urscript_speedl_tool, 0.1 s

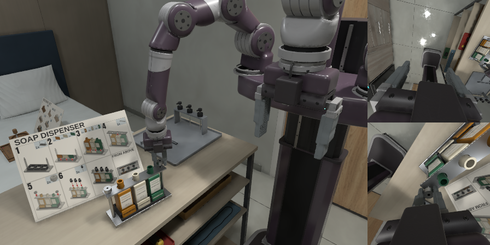R -110 545 761, -1 99 11, -99 0 -13, 24. L 171 228 374, 0 100 0, -72 0 70, 94. Base. Camera 692, -2 45 89, 100 4 0

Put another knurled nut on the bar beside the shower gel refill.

speedl(in_tool([0.000, 0.002, 0.024, 0.00, 0.00, 0.00]), a=5) # right
rq_move(254) # right
speedl(in_tool([0.000, 0.000, 0.000, 0.00, 0.00, 0.00]), a=5) # left
rq_move(0) # left
set_base([0.000, 0.000, 0.00])
